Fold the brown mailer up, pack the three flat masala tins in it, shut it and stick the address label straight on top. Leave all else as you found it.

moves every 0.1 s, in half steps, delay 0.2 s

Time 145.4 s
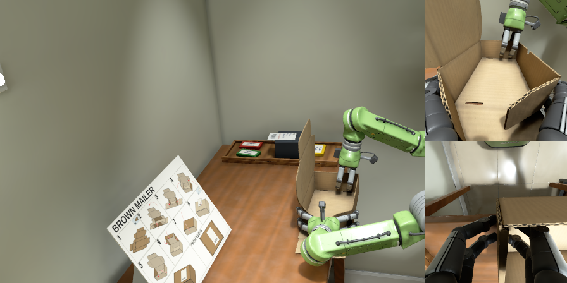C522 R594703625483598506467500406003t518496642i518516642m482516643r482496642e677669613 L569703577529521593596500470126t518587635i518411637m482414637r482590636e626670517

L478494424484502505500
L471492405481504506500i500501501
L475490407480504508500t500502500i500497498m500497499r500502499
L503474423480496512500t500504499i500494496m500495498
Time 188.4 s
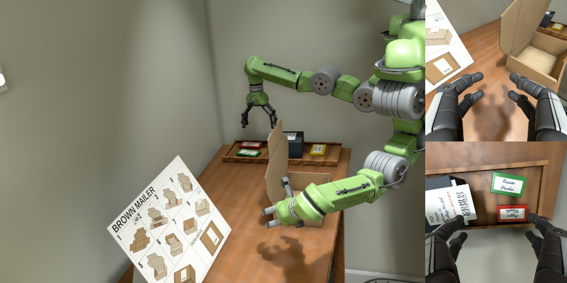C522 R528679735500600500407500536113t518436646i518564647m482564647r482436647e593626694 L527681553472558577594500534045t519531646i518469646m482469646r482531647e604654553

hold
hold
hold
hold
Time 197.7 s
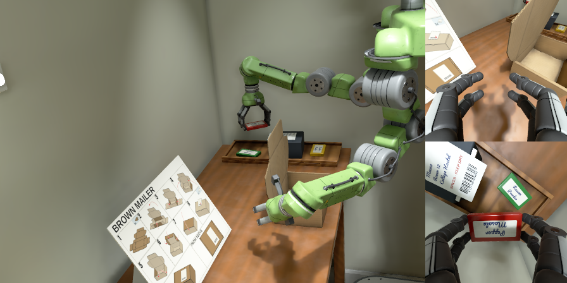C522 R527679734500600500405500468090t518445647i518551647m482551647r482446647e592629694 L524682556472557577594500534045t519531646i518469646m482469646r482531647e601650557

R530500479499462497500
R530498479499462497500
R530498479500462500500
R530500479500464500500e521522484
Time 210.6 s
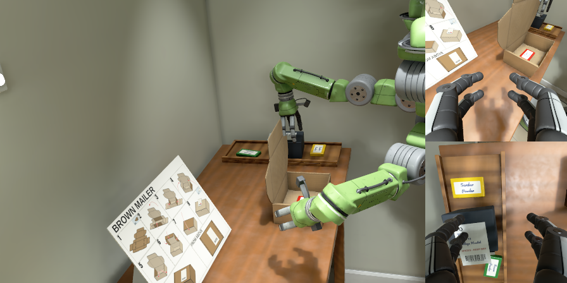C522 R558680704512599496466500406110t518436647i518562647m482563647r482437647e617629667 L535672539472558577594500535045t519531646i518469646m482469646r482531647e612641540

B522474500
B513484500
hold
hold
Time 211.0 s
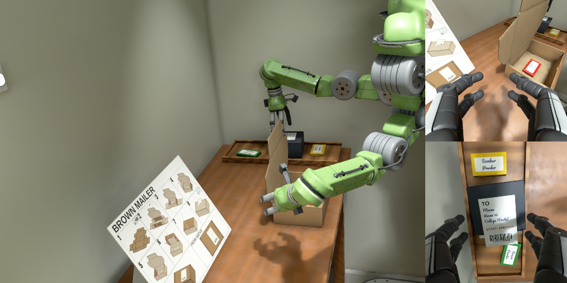C522 R552680719512599496466500406110t518436647i518562647m482563647r482437647e612629682 L529672554472558577594500535045t519531646i518469646m482469646r482531647e606641555

hold
hold
hold
hold
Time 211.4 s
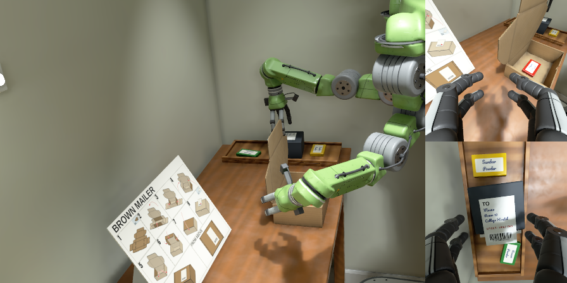C522 R553679717511599496466500406110t518436647i518562647m482563647r482437647e612629681 L530672552472557577594500535045t519531646i518469646m482469646r482531647e606641554

hold
hold
hold
hold
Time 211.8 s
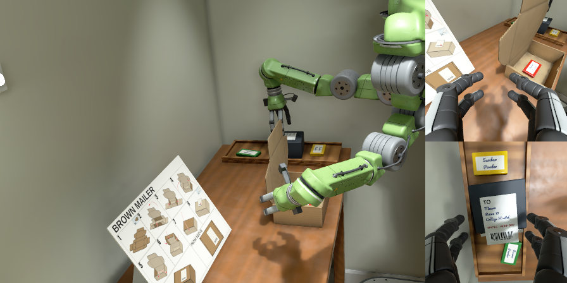C522 R552680718512599496466500406110t518436647i518562647m482563647r482437647e611629682 L529672553472557577594500535045t519531646i518469646m482469646r482531647e606641554

R487500500502516501500t500497500i500504500m500504500r500496500
R472500502502532501500
R468500502502536501500
R470498503504536502500
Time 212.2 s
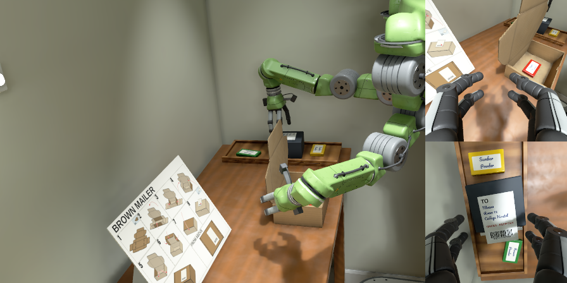C522 R549680718511599496456501410115t518434647i518566647m482566647r482434647e609628683 L529672553472557577594500535045t519531646i518469646m482469646r482531647e606641554

R470498501504536502500
R470498501504538502500
R469498500503538504500
R469498500503536504500
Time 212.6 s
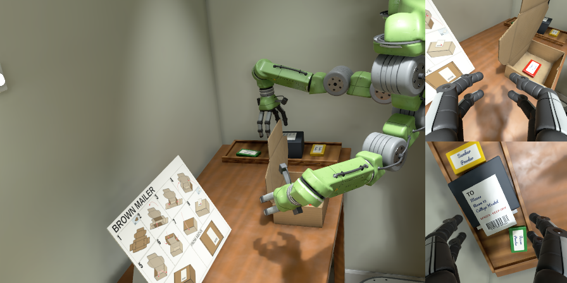C522 R543680718509599495435502424117t518433647i518566647m482567647r482433647e605625684 L529672553472557577594500535045t519531646i518469646m482469646r482531647e606641554

R469500500504536502500
R470500501504536502500
R470498501503536504500e479502507 Le498498499
R470498501503536504500e477506506 Le498496499
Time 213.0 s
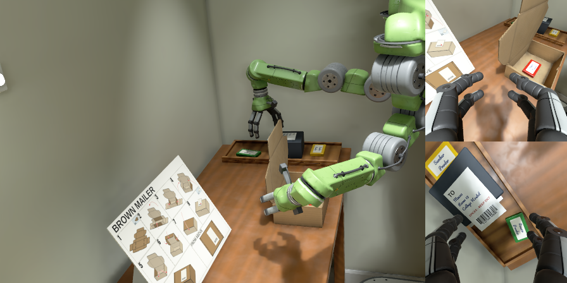C522 R536680718507600495416503445117t518433647i518566647m482567647r482433647e600622685 L529672553472557577594500535045t519531646i518469646m482469646r482531647e606641554

R469498500504536502500
R469498500504536502500
R470500501504536502500
R470500501504536502500
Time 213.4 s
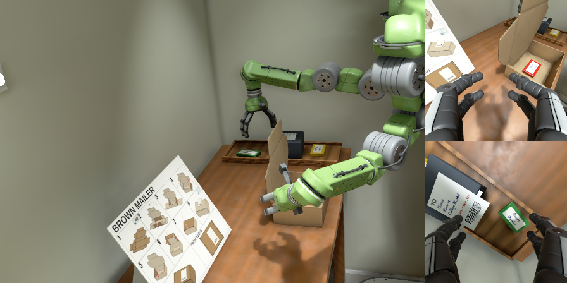C522 R527680718504600496403503474117t518433647i518566647m482567647r482433647e594620687 L529672553472557577594500535045t519531646i518469646m482469646r482531647e606640554

R470500501503536504500
R473502500503538504500
R475506501504538502500
R478514500504536502500
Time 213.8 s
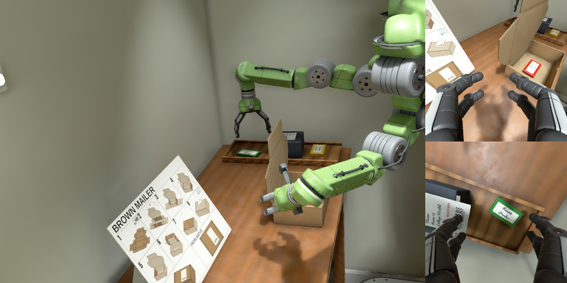C522 R520681719502600497400502502117t518433647i518566647m482567647r482433647e589617688 L529672553472557577594500535045t519531646i518469646m482469646r482531647e606640554

R482522500503536504500
R489532499503536504500
R497542501504536502500
R502546501504534502500
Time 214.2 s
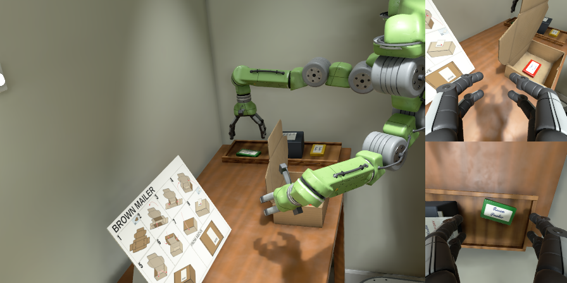C522 R516686719501600498405501530117t518433647i518566647m482567647r482433647e586616688 L529672553472557577594500535045t519531646i518469646m482469646r482531647e606640554

R503530499502520501500
R503510499
hold
hold
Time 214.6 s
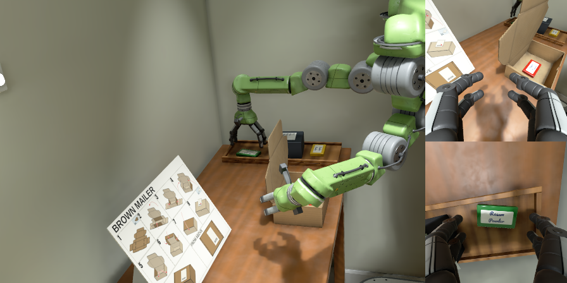C522 R516692719501600500411501545117t518433647i518566647m482567647r482433647e586619688 L529672553472557577594500535045t519531646i518469646m482469646r482531647e606640554

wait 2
R504498500
R504496500
R504496500
hold
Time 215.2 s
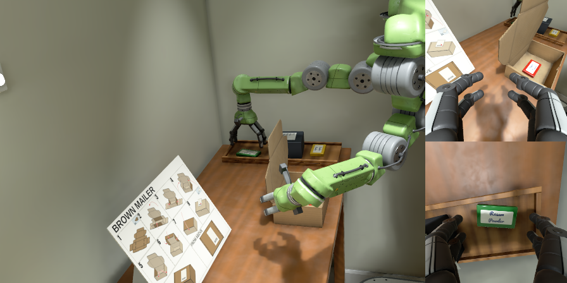C522 R516692719500600500411500545117t518433647i518566647m482567647r482433647e586619688 L529672553472557577594500535045t519531646i518469646m482469646r482531647e606640554

hold
hold
R501522498
R500542496502498501500
R502540496
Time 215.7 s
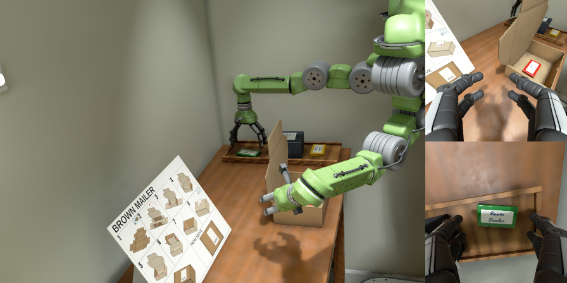C522 R516693719500600500411500545117t518433647i518566647m482567647r482433647e586619688 L529672553472557577594500535045t519531646i518469646m482469646r482531647e606640554

R503528499499498502500
R503522499
R503520499
R503512499
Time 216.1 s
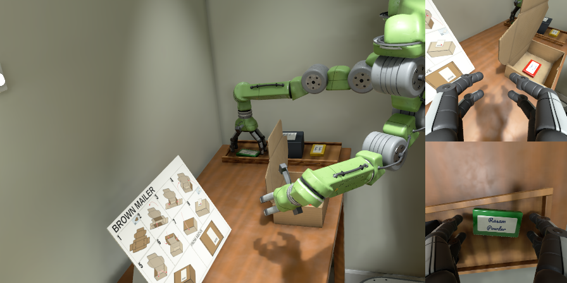C522 R516701718500600500410500544117t518433647i518566647m482567647r482433647e585622688 L529672553472557577594500535045t519531646i518469646m482469646r482531647e606640554

hold
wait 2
Rt500506500i500495500m500495500r500504500
hold
Ri500495500m500495500r500504500
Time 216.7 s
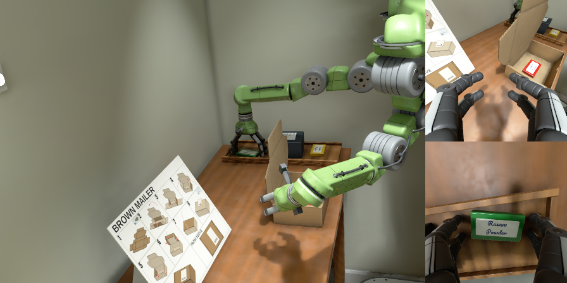C522 R516703718500600500410500544115t518435647i518565647m482566647r482434647e585623688 L529672553472557577594500535045t519531646i518469646m482469646r482531647e606640554

Rt500502500i500495500m500495500r500504500
Ri500495500m500495500r500504500
Rt500501500i500495500m500495500r500504500
Rt500502500i500495500m500495500r500504500
Rt500503500i500495500m500495500r500504500
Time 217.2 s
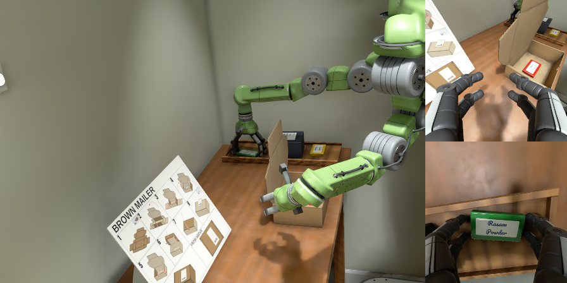C522 R516703718500600500410500544102t518440647i518558647m482558647r482440647e585623688 L529672553472557577594500535045t519531646i518469646m482469646r482531647e606640554

Rt500504500i500495500m500495500r500504500
Rt500504500i500500501m500495500r500499500
Rt500504500i500501500m500495500
Rt500503500m500499500
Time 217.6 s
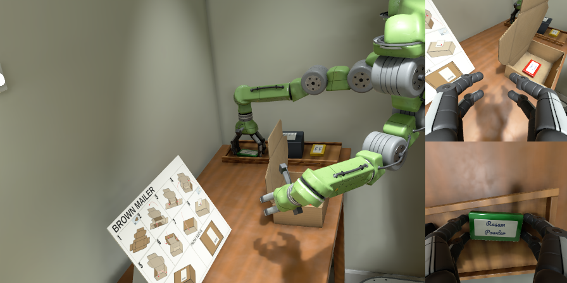C522 R516703718500600500410500544096t518443647i518555646m482553647r482443647e585623688 L529672553472557577594500535045t519531646i518469646m482469646r482531647e606640554

Rt500501500i500497500m500497500r500504500
Rt500506501i500488501m500488500r500512501
Rt500512500i500479500m500479499r500521500
Rt500515500i500478500m500476499r500523501
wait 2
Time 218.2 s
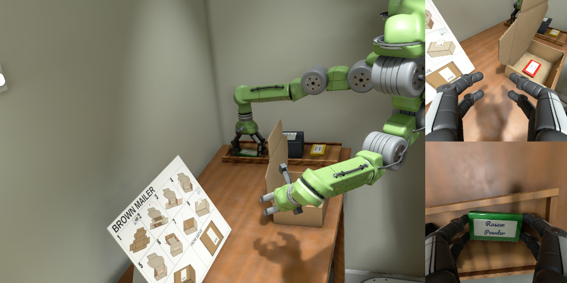C522 R516703718500600500410500544090t518447647i518553647m482550646r482444647e585623688 L529672553472557577594500535045t519531646i518469646m482469646r482531647e606640554

Rm500478499
hold
R503482499500494500500e501502498
R502450501500484500500e506502496
R502432501500474500500e506494496
R504436500500466500500
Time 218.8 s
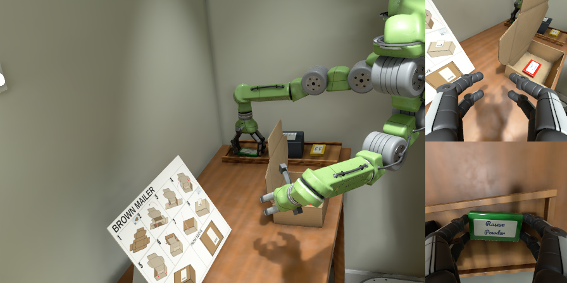C522 R516699718500600500408500538090t518447647i518553647m482550647r482444647e586624687 L529672553472557577594500535045t519531646i518469646m482469646r482531647e606641554

R507444499501464498500
R507450499500464500500
R509458500500464500500
R515466501501464498500
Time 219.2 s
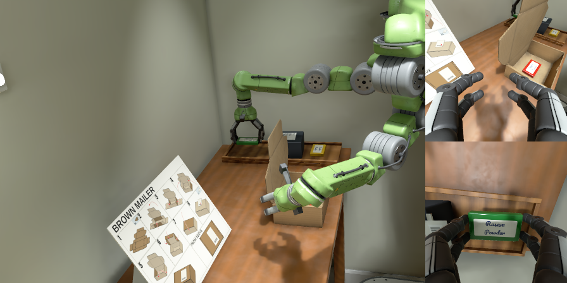C522 R516686718499600500401499513090t518447647i518553647m482550647r482444647e587621687 L529672553472557577594500535045t519531646i518469646m482469646r482531647e606640554

R522474500498464499500
R528484498498464499500
R531490500500464500500
R534494499500464500500
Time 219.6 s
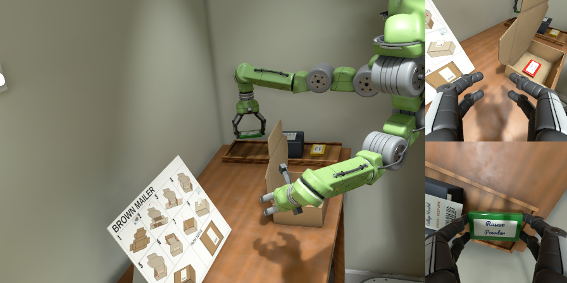C522 R520681718500600500401500485090t518447647i518553647m482550647r482444647e591622686 L529672553472557577594500535045t519531646i518469646m482469646r482531647e606640554

R536496500501464498500
R536498500501464498500
R536500500500464500500
R537500498498464499500
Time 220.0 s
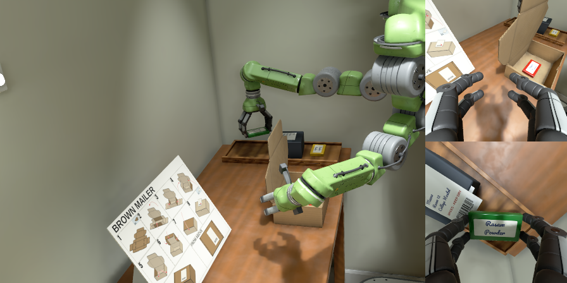C522 R527680718500600501409500458090t518447647i518553647m482550647r482444647e597626685 L529672553472557577594500535045t519531646i518469646m482469646r482531647e606640554

R536500500498464499500
R536498500500464500500
R537498498501464498500
R537498498501464498500
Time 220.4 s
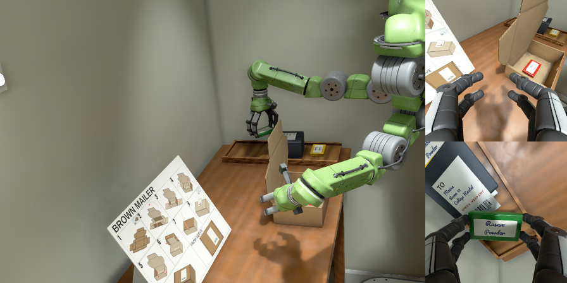C522 R535680718499600500424499435090t518447647i518553647m482550647r482444647e603631683 L529672553472557577594500535045t519531646i518469646m482469646r482531647e606640554

R536500500500464500500
R536500500498464499500
R536500500498464499500
R534498499500464500500
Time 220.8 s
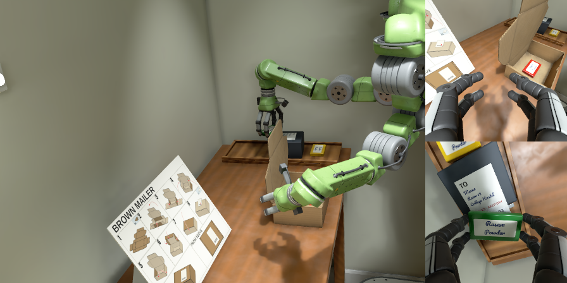C522 R543680718500600500445500416090t518447647i518553647m482550647r482444647e609634682 L529672553472557577594500535045t519531646i518469646m482469646r482531647e606640554

R536498500501464498500
R536500500501464498500
R527500500500472500500
R513500500500486500500
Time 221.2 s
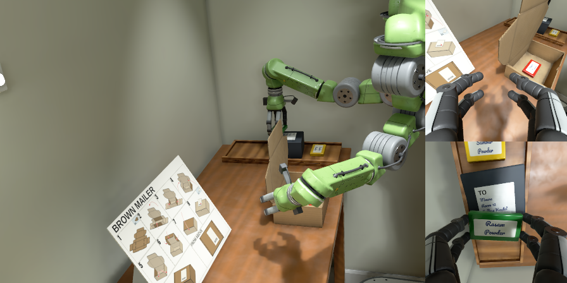C522 R549680718500600500468500405090t518447647i518553647m482550647r482444647e613636680 L529672553472557577594500535045t519531646i518469646m482469646r482531647e606640554

R504498500
hold
hold
B498503500
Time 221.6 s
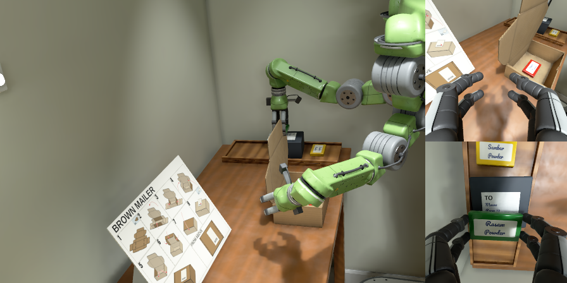C522 R551680718500600500477500403090t518447647i518553647m482550647r482444647e616638680 L529672553472557577594500535045t519531646i518469646m482469646r482531647e606640554

B491511500
B480522500
B471532499
B466539499
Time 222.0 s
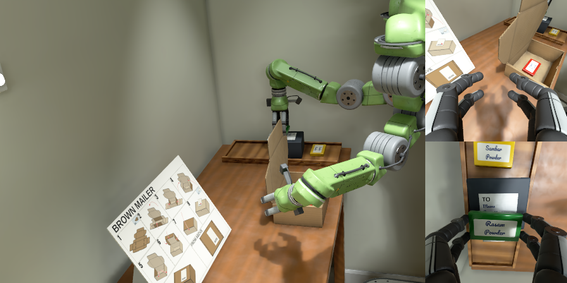C522 R552681716500600500477500403090t518447647i518553647m482550647r482444647e616638677 L530672551472558576594500535045t519531646i518469646m482469646r482531647e607640552

B464542500
B464542500
B468536499
B476527499
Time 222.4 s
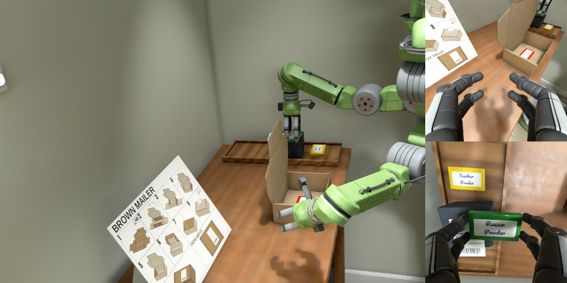C522 R563679689500600501477501403090t518447647i518553647m482550647r482444647e627638652 L541672525472557577594500535045t519531646i518469646m482469646r482531647e617640527

B486516500
hold
hold
hold
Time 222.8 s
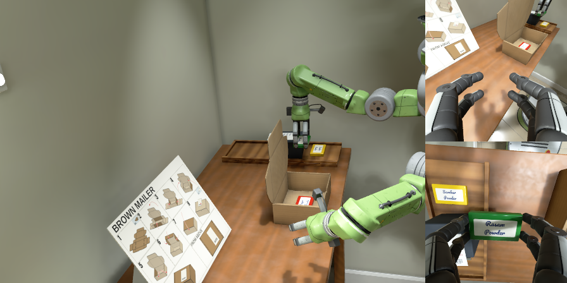C522 R567679680499600501477501403090t518447647i518553647m482550647r482444647e631638642 L545672515472557577594500534045t519531646i518469646m482469646r482531647e621640517

hold
R504494493500500500500
hold
hold
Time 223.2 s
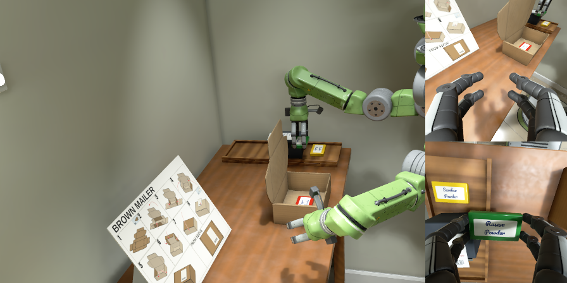C522 R566680681500600500476500403090t518447647i518553647m482550647r482444647e630638643 L544672517472558577594500534045t519531646i518469646m482469646r482531647e621640517

hold
hold
R507504459499500497500
R514508413
